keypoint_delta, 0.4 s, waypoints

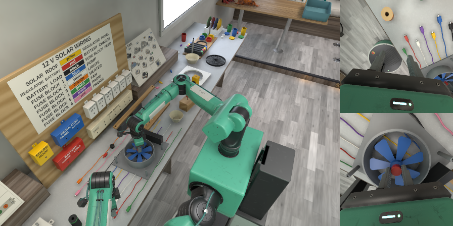R -170 1076 799, 0 100 0, -35 0 94, 27. L -233 952 403, 0 100 -1, -37 1 93, 56. Base. Camera 1160, 1 70 71, 100 -1 0

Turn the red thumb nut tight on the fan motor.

R500500500466500509541500491 L500500500501500500501500500 B500500500
